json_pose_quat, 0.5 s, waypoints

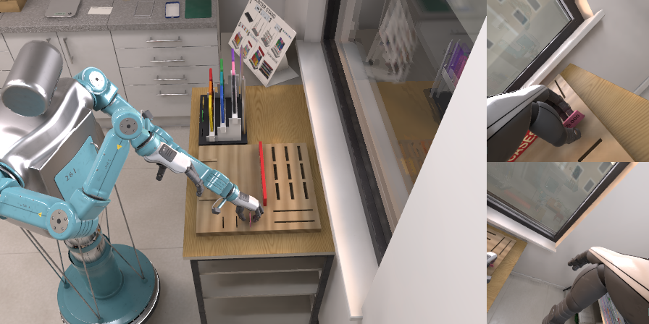R 539 -73 526, 0 0 -100, 100 0 0, 96, tips 15 -12 123, 21 106 124, 4 106 125. L 634 201 46, 4 2 -100, -94 -33 -4, 24, tips 15 -27 125, 21 -66 125, 4 -67 126. Base. Camera 967 -732 1466, -24 62 -75, 94 35 0
{"right": {"position": [0.539, -0.073, 0.526], "rotation": [0.000, -0.707, -0.707, -0.001], "gripper": 0.096, "thumb": [0.015, -0.012, 0.123], "index": [0.021, 0.106, 0.124], "middle": [0.004, 0.106, 0.125]}, "left": {"position": [0.634, 0.201, 0.046], "rotation": [0.020, -0.815, 0.579, -0.010], "gripper": 0.024, "thumb": [0.015, -0.027, 0.125], "index": [0.021, -0.066, 0.125], "middle": [0.004, -0.067, 0.126]}, "base": [0.000, 0.000, 0.000]}

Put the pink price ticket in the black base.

{"right": {"position": [0.538, -0.073, 0.526]}, "left": {"gripper": 0.003, "thumb": [0.018, -0.044, 0.121], "index": [0.022, -0.058, 0.123], "middle": [0.004, -0.060, 0.125]}}
